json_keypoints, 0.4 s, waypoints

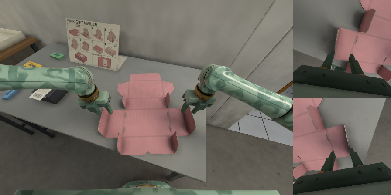R 434 -195 888, 0 13 -99, 2 -99 -13, 45. L 426 193 889, 1 -13 -99, 3 -99 13, 45. Base. Head 0 52. Camera 145 0 1357, 62 0 -79, 0 -100 0
{"right": {"points": [434.1, -211.3, 1006.5, 433.2, -163.0, 891.9, 434.4, -227.7, 883.2]}, "left": {"points": [424.6, 208.4, 1007.7, 426.6, 160.2, 893.1, 424.9, 224.9, 884.5]}, "base": [0.0, 0.0, 0.000], "head": [0.000, 0.907]}

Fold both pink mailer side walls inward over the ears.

{"right": {"points": [434.8, -234.2, 1004.6, 433.2, -186.9, 889.6, 434.4, -251.7, 881.5]}, "left": {"points": [425.4, 233.1, 1005.9, 426.6, 186.2, 890.7, 424.9, 250.9, 882.8]}, "base": [0.0, 0.1, 0.001]}
